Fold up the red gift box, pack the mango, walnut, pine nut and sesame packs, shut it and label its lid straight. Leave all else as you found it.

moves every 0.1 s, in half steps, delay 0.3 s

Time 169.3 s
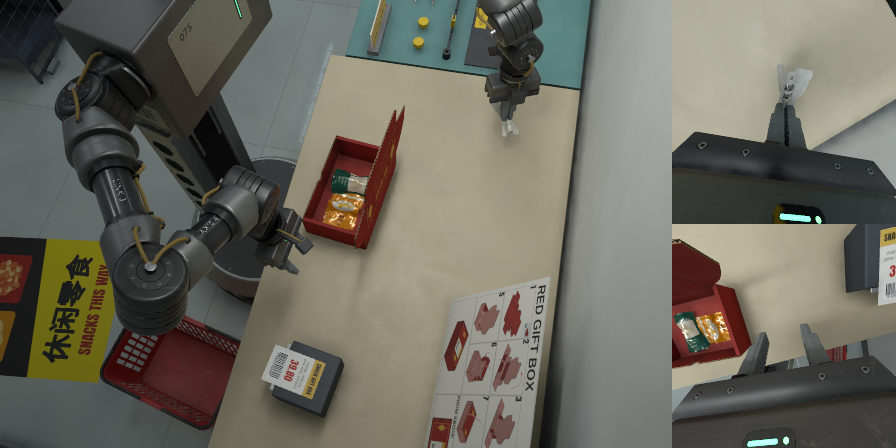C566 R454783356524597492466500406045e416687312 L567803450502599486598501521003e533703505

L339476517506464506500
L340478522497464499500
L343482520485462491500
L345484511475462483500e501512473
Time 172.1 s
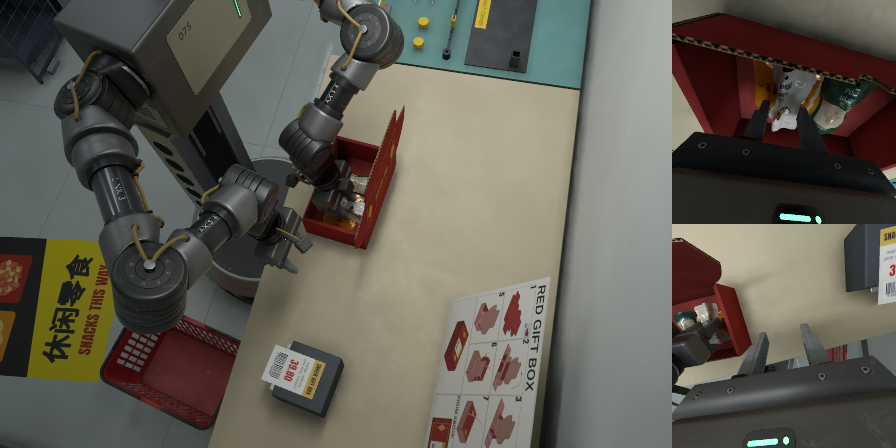C566 R453783356524597491466500406045e416687312 L478813398527596490534500594045e497713438

L500450500
L498434501
L500418500e507432500
L500408500e498410497
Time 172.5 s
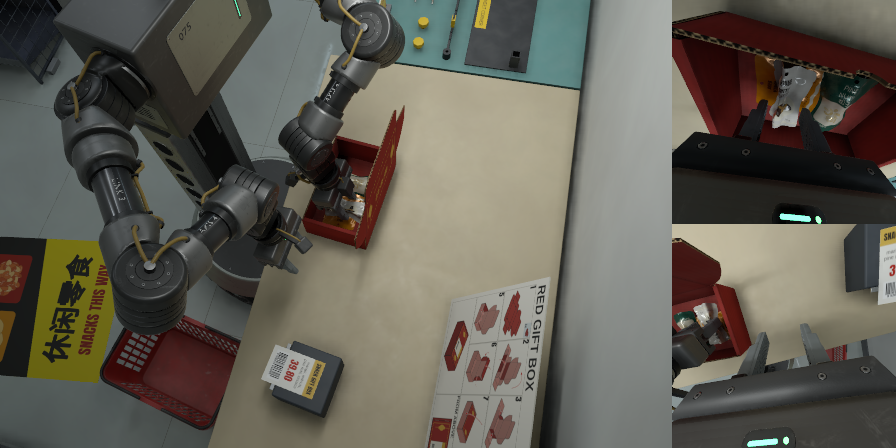C566 R453783356524597491466500406045e416687312 L478810398527596490534500594045e497710438

L500424500e497420499
L498460501e498456501
hold
hold
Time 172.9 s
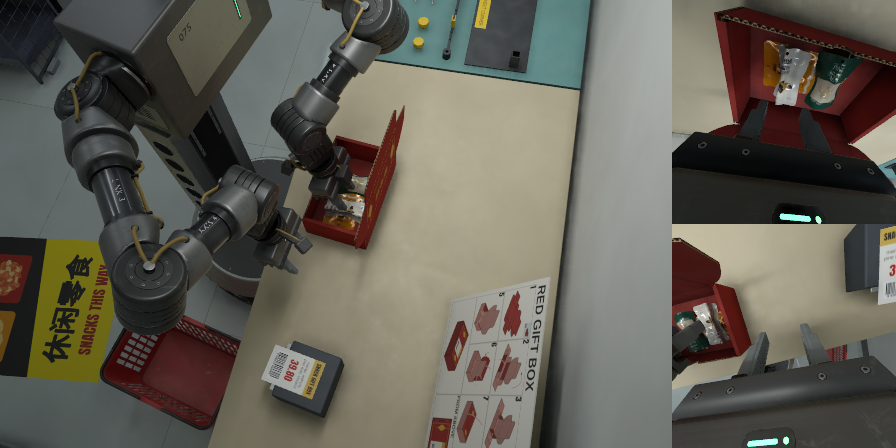C566 R453783356524597491466500406045e416687312 L478793398527596490534500594045e498695438

hold
hold
hold
L500502500
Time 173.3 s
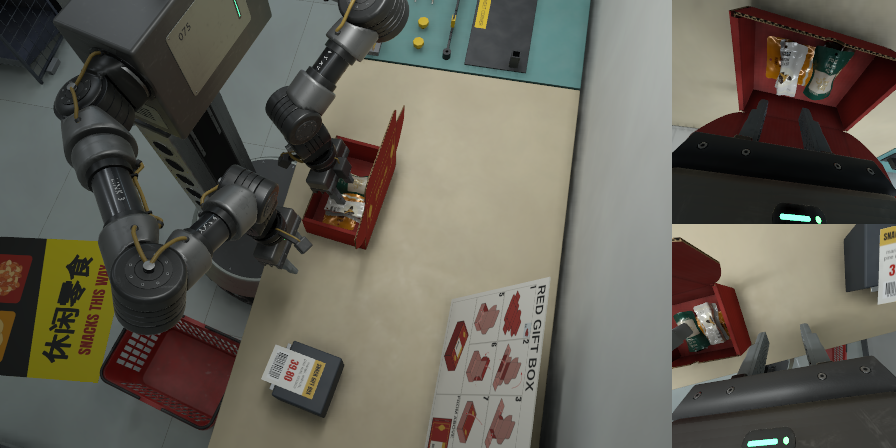C566 R453783356524597491466500406045e416687312 L478791398527596490534500594045e498693438

hold
hold
hold
hold
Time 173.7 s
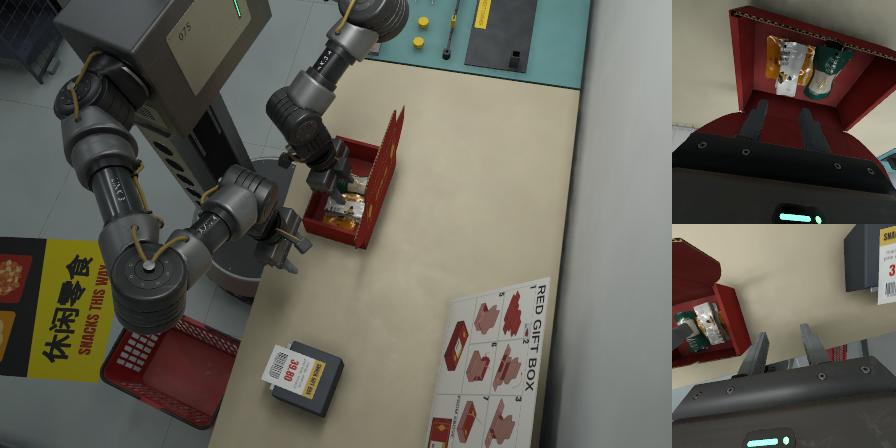C566 R453783356524597491466500406045e416687312 L478791398527596490534500594045e498694438

R500494500e499496498 L500494500e500494500
R500480500e499482498 L500480500e500480500
R500462500e500462500 L500462500e500462500
R501450502e500450500 L498450501e500450500
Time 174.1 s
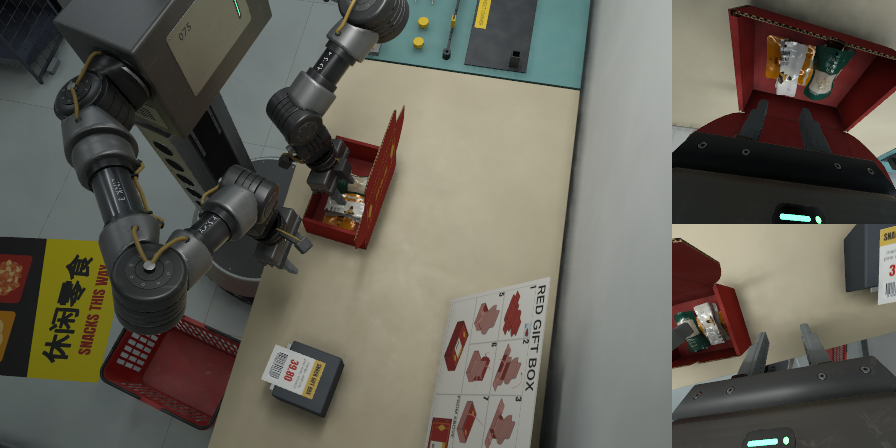C566 R453782356524597491466500406045e416687312 L478791398527596490534500594045e498693438

R499444503e498444501 L498444501e500446500
R498446501e497448499 L498446501e501448502
R500458500e499458498 L501458502e500458500
R502474499e502472499 L501474502e500472500
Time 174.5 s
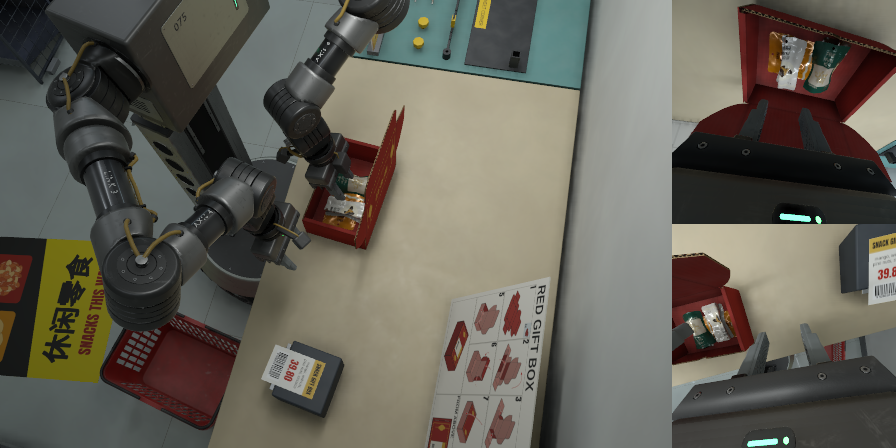C566 R453773356524597492466500406045e416678312 L478782398527596490534500594045e498684438

hold
hold
hold
hold
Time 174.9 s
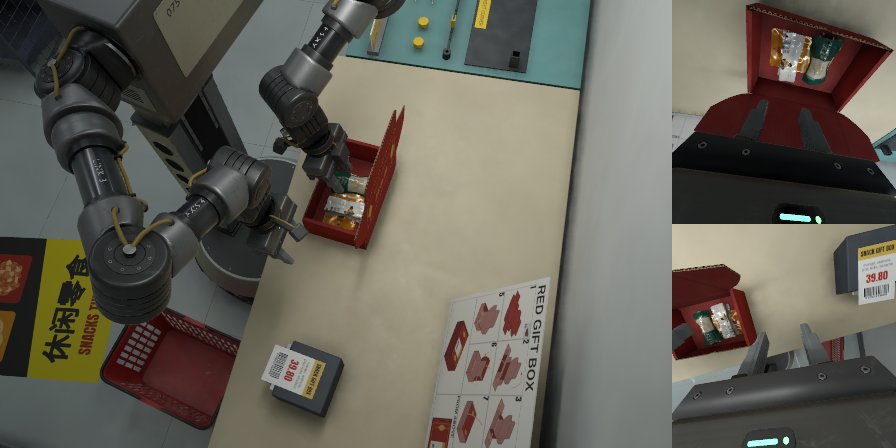C566 R453768356524597491466500406045e416672312 L478776398527596490534500594045e498678438

L500498500
R504498502506508501495 L503500512498496501497
R524494503523536509500 L516500561493480512500
R545490504541566519500 L530502614488464525500e602492600
R561486505551582524500 L539504647486454533500e622498638
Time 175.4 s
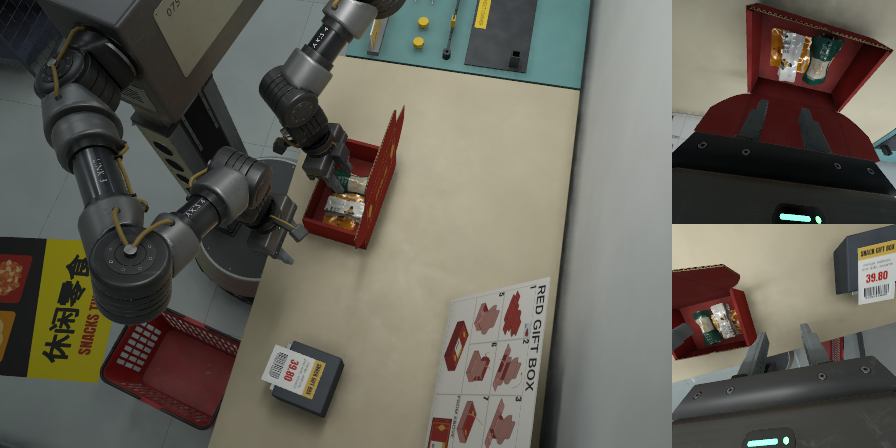C566 R453768356524597492466500406045e416672312 L478776398527596490534500594045e498678438

R563484509553584525500 L540504656486452533500e617510660
R560484508553584525500 L537504655486450533500e609522687
R557484506554584524500 L539502647484450534500e594528716
R555488504554584524500 L555502631485448536500e571532750
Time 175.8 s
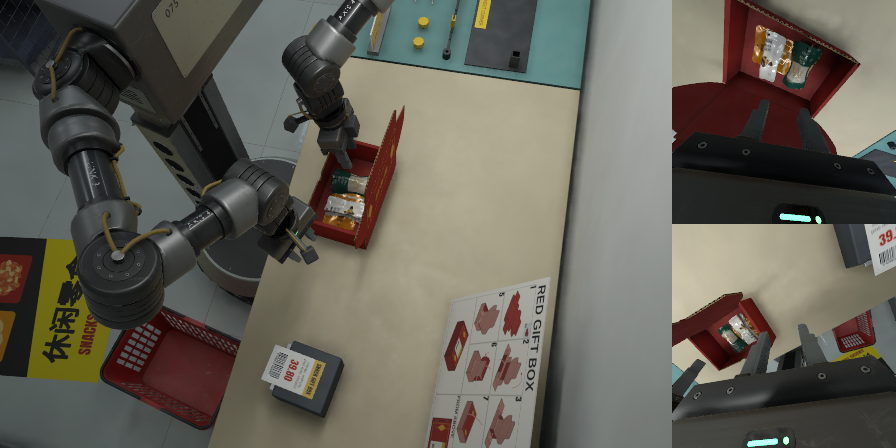C566 R462766357512599511429516432040e413672311 L483776419515598487510511599042e519679462

R558484505554586524500 L583500608484446537500e542530767
R559486506554586524500 L616502567484446537500e508524734
R554488505550578522500 L639502521484448537500e490520662
R533492500530548513500e486530493 L647498475484450534500e490516583
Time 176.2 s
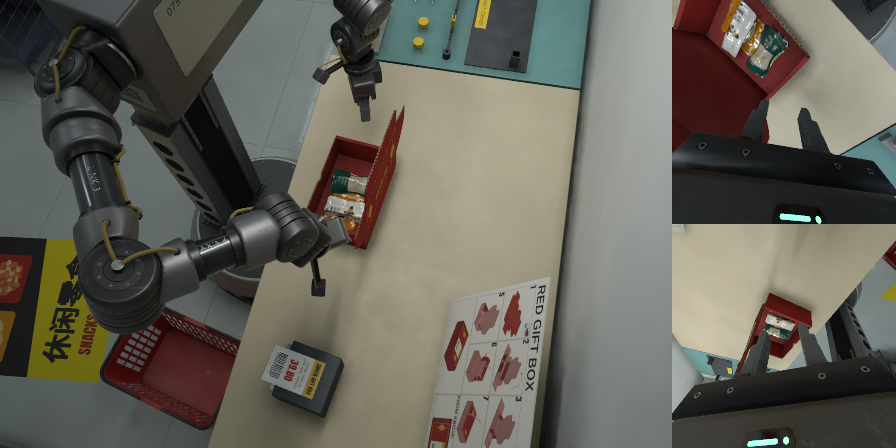C566 R473763358510591540402516489040e411679309 L493777446498598479472519594042e533684508

R511500495513520506500 L640498446484448534500e497520524
L624492426483444535500
L590484429482440538500
L505464461480440539500
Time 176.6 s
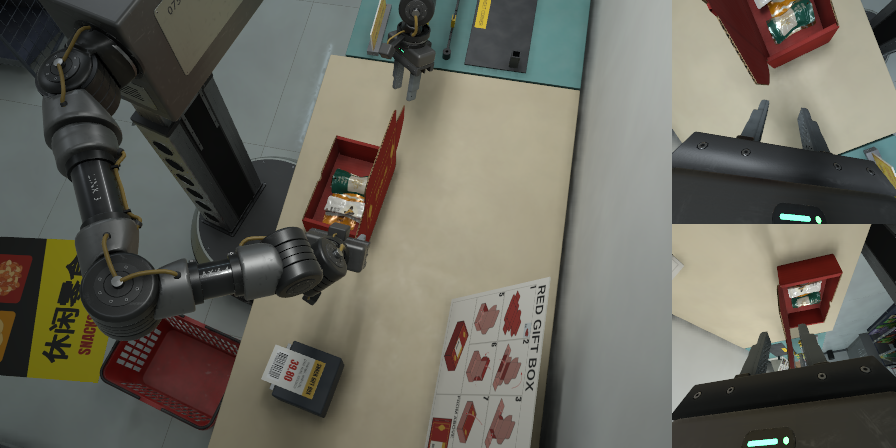C566 R482761359520580557406500534040e408686308 L519777449484592465437518576042e532688529

R499498503 L433448496482446534500
L425458513488466522500
L461478509
L492496498
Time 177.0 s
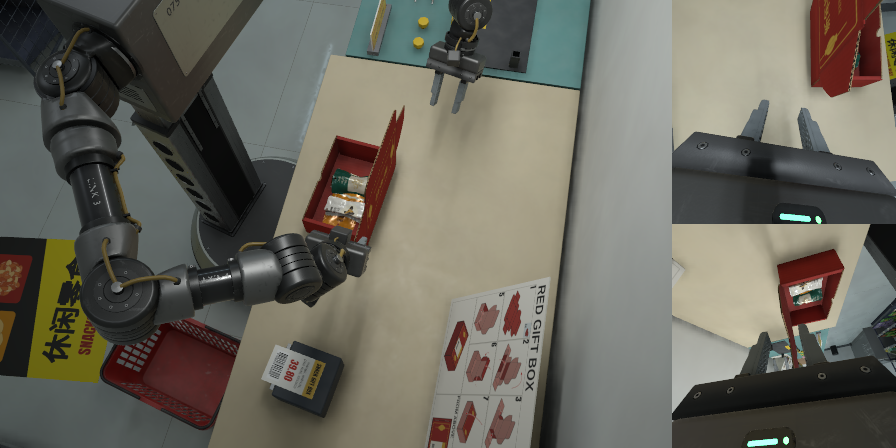C566 R483761358521579558406500535040e408686308 L531773439479582447410504544042e530694535

hold
hold
hold
hold
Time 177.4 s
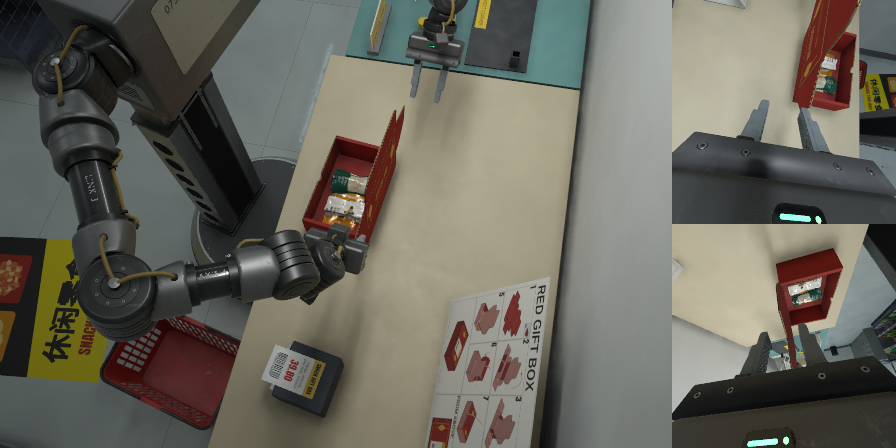C566 R482761359521579557406500534040e408686308 L523768440479579442406500534042e529694539

R498496504 L495498503
L498500501
hold
hold
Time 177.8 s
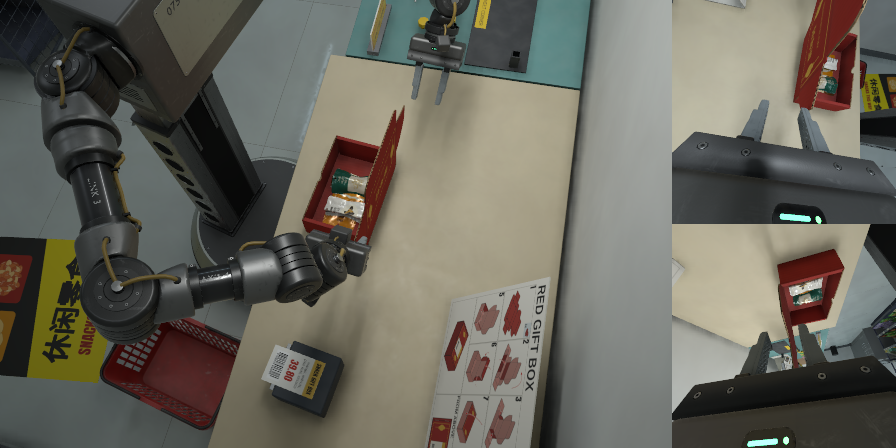C566 R482761359521579557406500534040e408686308 L523769440479579442406500534042e529694539

hold
R500502507 L498500501
R507524529502500499500 L497508495
R517550556506500498500 L496516491
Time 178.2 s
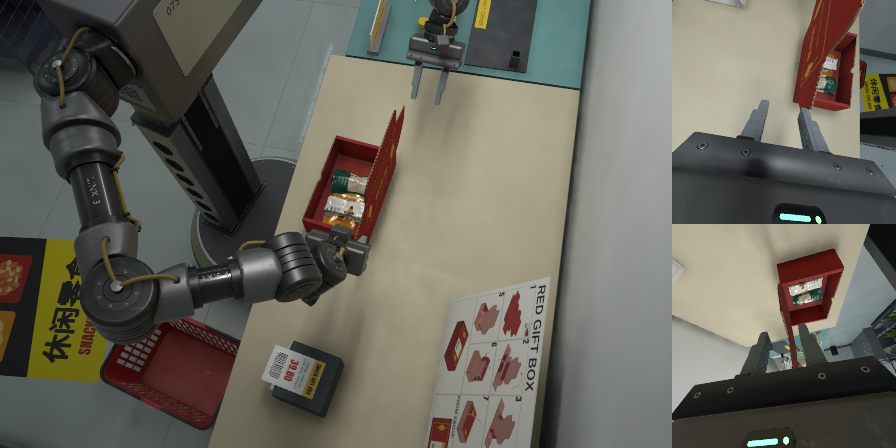C566 R482761359521579557406500534040e408686308 L523769440479579442406500534042e529694539

R525562570511500498500 L496522486
R528558572516500495500 L496524486
R527552571516502492500 L494524487
R522550567514502493460 L492522488
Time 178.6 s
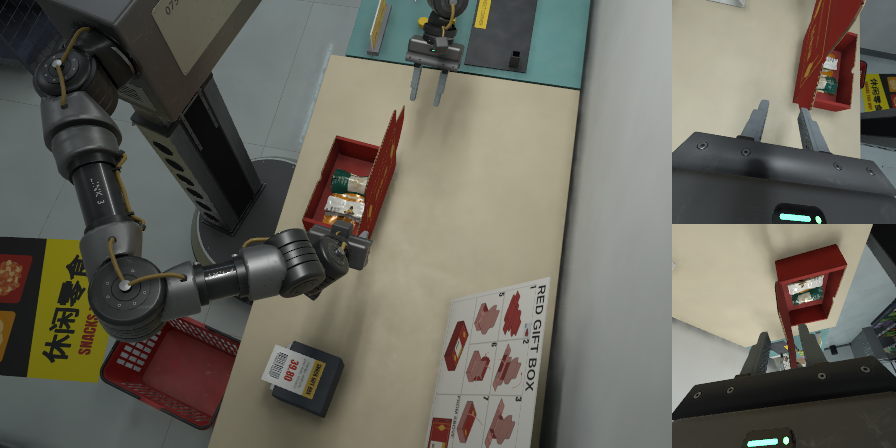C566 R484767366521578559406500534040e413692310 L523771439479579442406500534042e529696538

R514532543509500496500 L494520487
L494522487e503508483
R502500503502500499500 L496524486
L494520487
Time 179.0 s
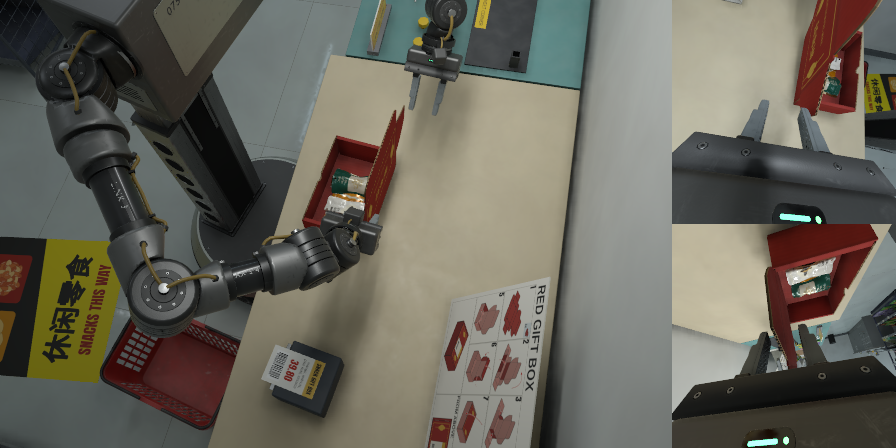C566 R489777379524571567406500534031e417703314 L522775436479579442406500534042e530699534

R500502500 L487512492
R500504500 L478506500
L472500504
L467500505
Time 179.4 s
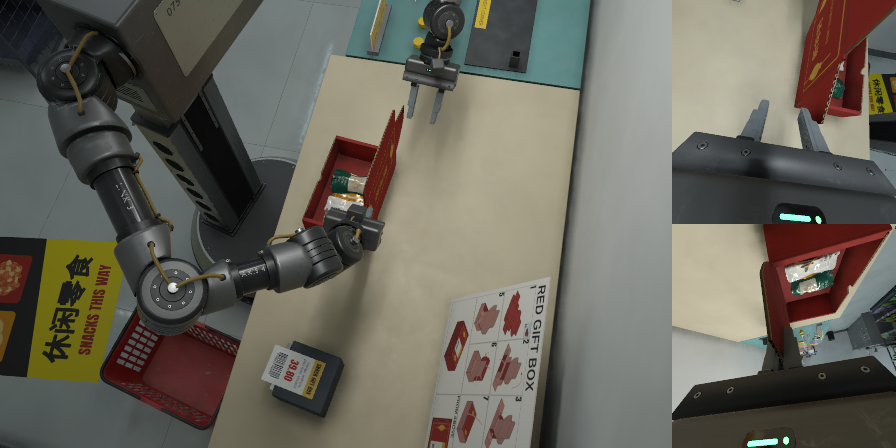C566 R490778380524570567406500534003e418704314 L520780434479579442406500534042e530701532

L464500500
L458500494497500502500
L460500486494500502500
L462500479491500504500
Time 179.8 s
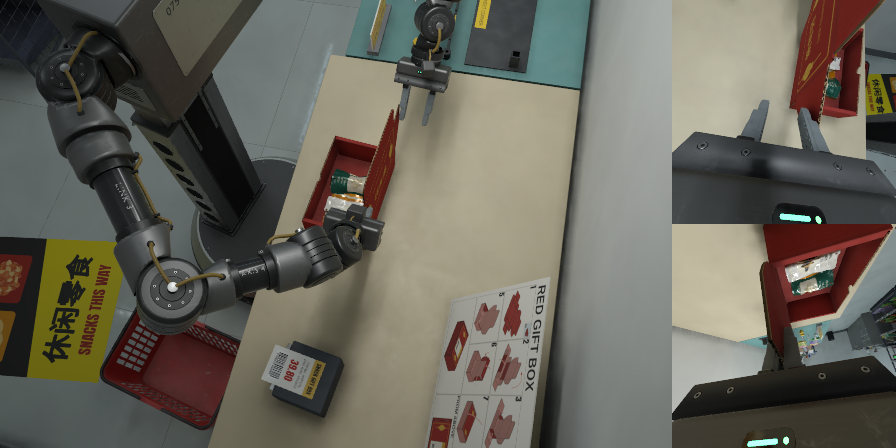C566 R490778380524570568406500534003e418704314 L515780434479579442406500534042e530702533

L469500470489500505500
L472502465489500505500
L480500463488500503500
L485500462489500505500
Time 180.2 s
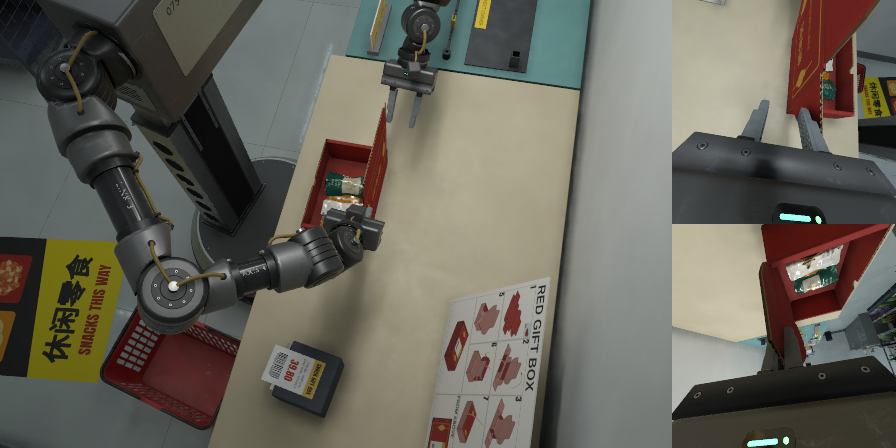C566 R489778380523570568405499532004e418704314 L508780432478576439406500534041e529706533

L494500461491500504500
L497502463491500504500e501512476
L500502474
hold
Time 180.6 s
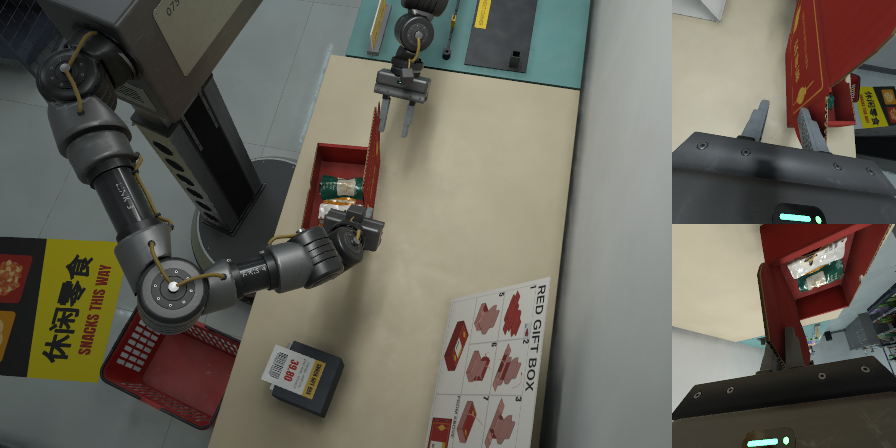C566 R489778380523570568405499532006e418704314 L504780426476571434406500534041e529710529

hold
L500500500500500500460
hold
hold
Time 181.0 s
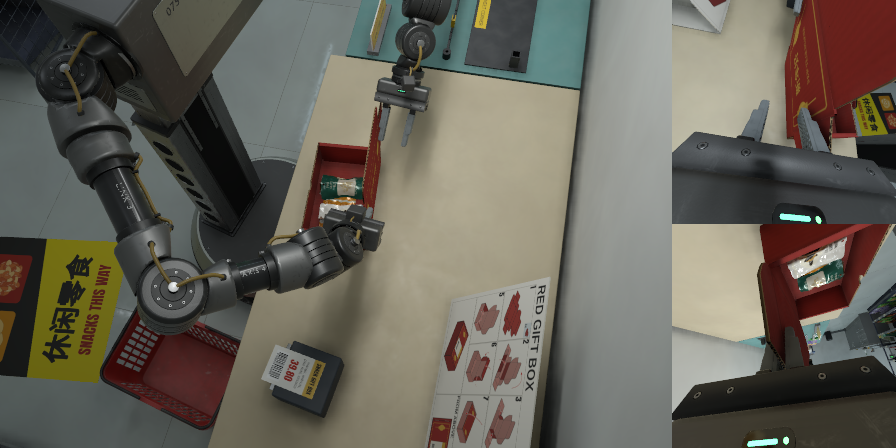C566 R489778380523569568405500533006e418704314 L504780421475568432406500534041e529710527

hold
hold
hold
hold
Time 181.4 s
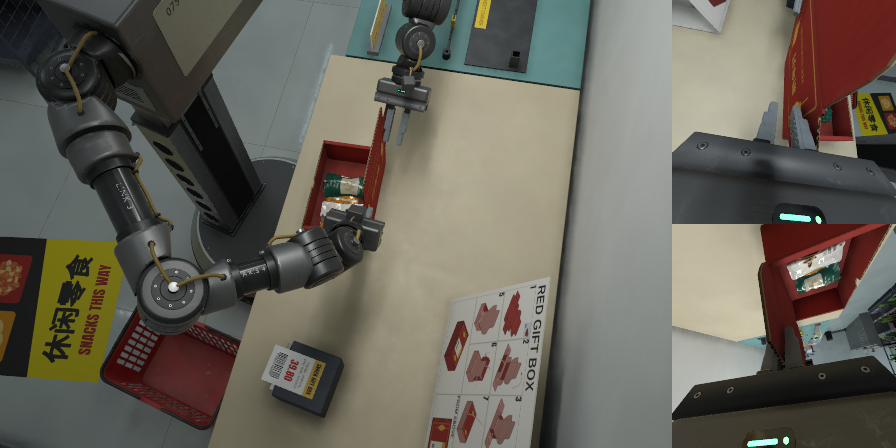C566 R490778380523569568406500533004e418704314 L504780421475569432406500534005e529710527

hold
hold
L499502498
L499504498
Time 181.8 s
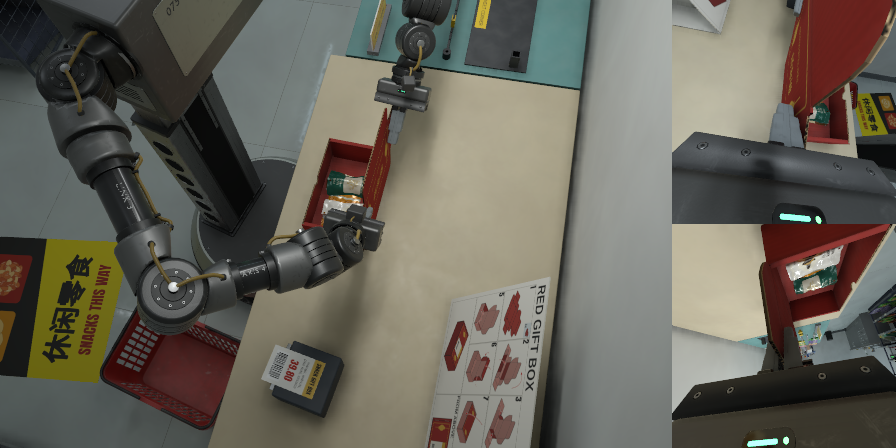C566 R490778380524569568406500533003e418704314 L504780421475569432406500534000e529710527

hold
hold
hold
R500500500500500500500
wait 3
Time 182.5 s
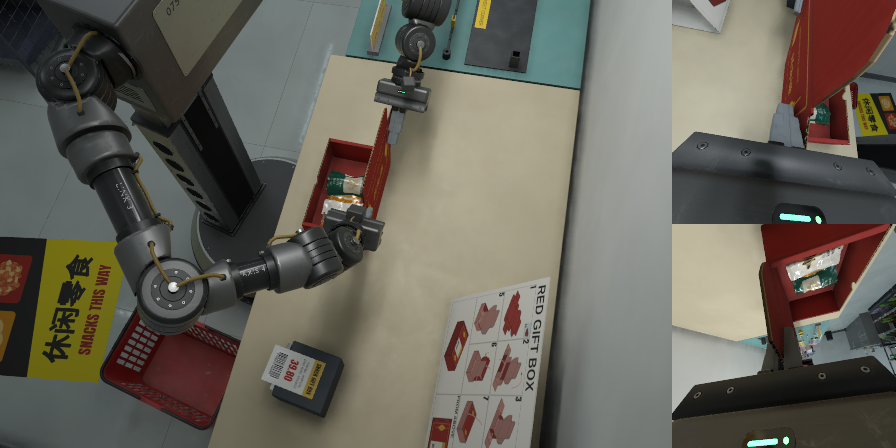C566 R490778380524569568406500533003e418704314 L504780421475568432406500534000e529710527

R500500500500502500539
hold
hold
hold
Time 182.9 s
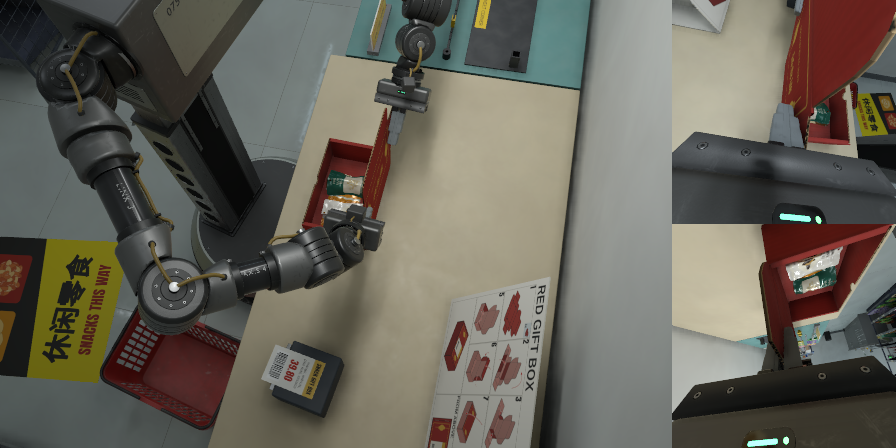C566 R489778380523569568405500532003e418704314 L504781421475569432406500534000e529711527

R500500500
hold
R501498497
R491480472494504502500
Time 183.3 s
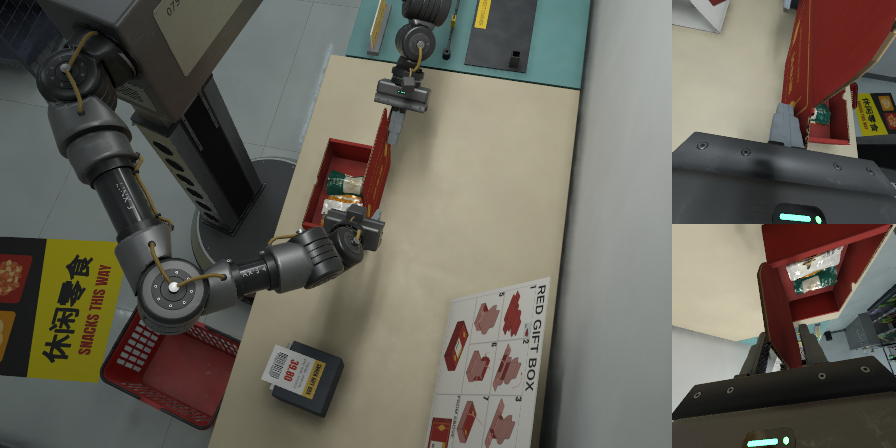C566 R490778380523569568405500533042e418704314 L504781421475569432406500534000e529711527

R480456441486504504500
R473440419481502508500
R479438413479500509500
R512464427486500507500
R551500450
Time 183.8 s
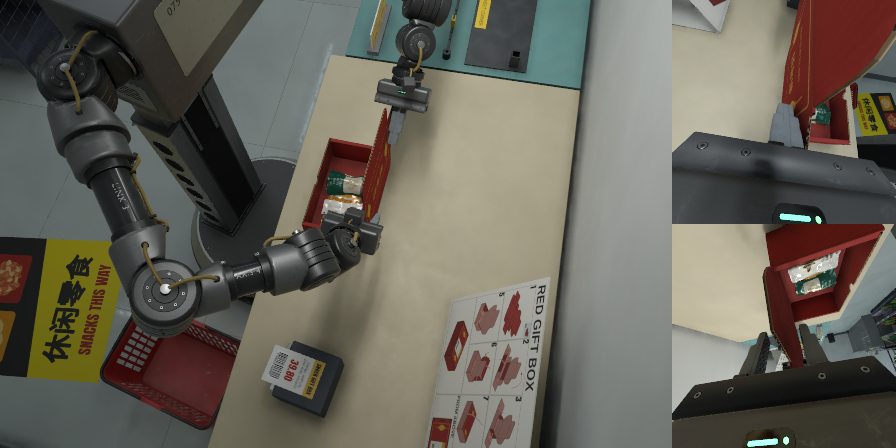C566 R487773373524573564406500534042e413697311 L504781421475568432406500534000e529711527

R556550480
R535586506e542540527
R504574517
R485536517
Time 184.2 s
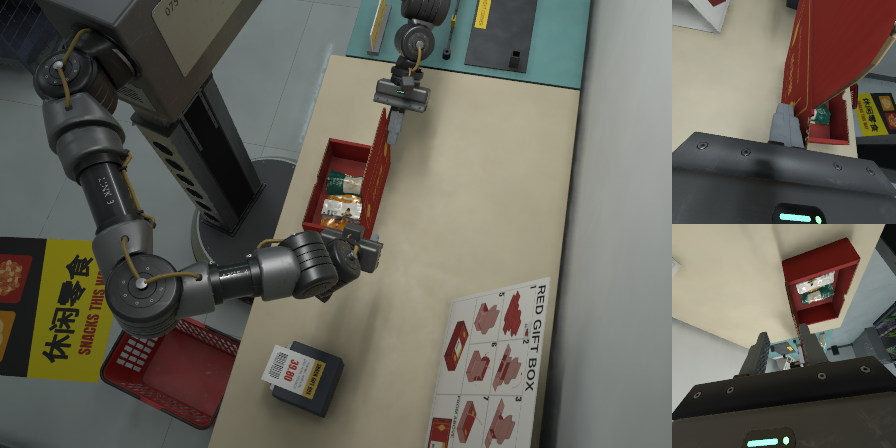C566 R491768360521579558406500535042e419693313 L504780421475569432406500534000e529711527

R475506516
R469500518
R470500524502500499500 L501500502
R473502528503500498500
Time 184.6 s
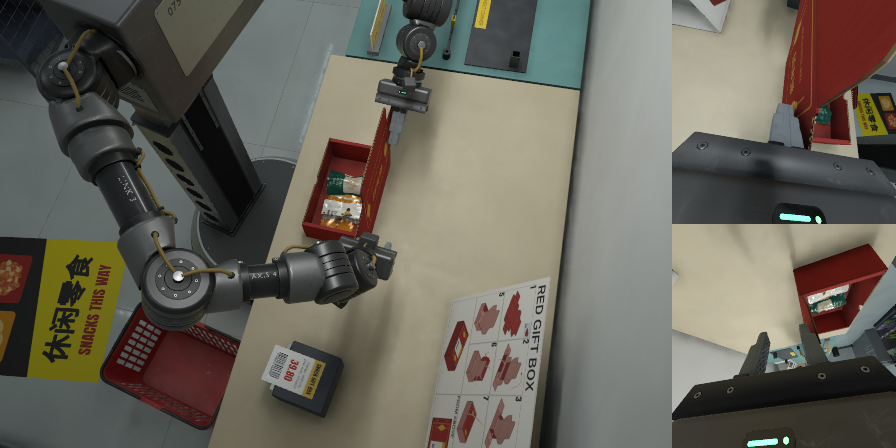C566 R493779363521579558406499534042e420698314 L504781421475569432406500534000e529710527

R477502534506500498500
R482500538508500497500
R491498542509500496500
R500500540509500496500
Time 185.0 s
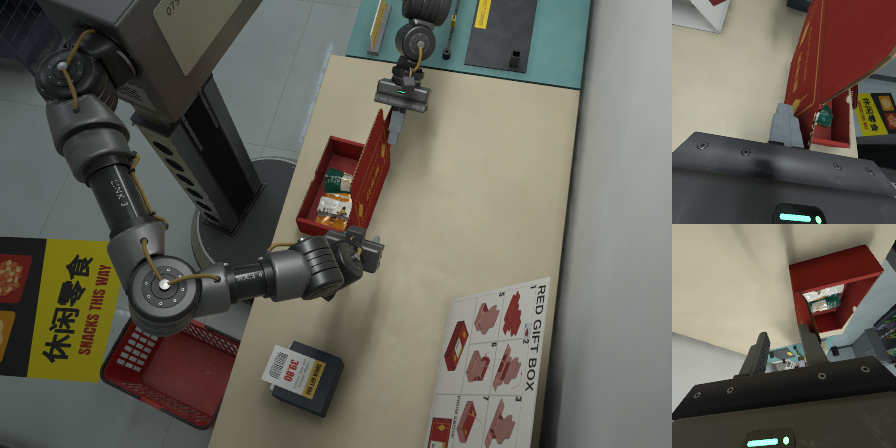C566 R487780367521578558406500535042e415699312 L504781421475569432406500534000e529710527

R506502539511500495500
R511500536511500495500
R516500532509500496500
R522500526508500497500
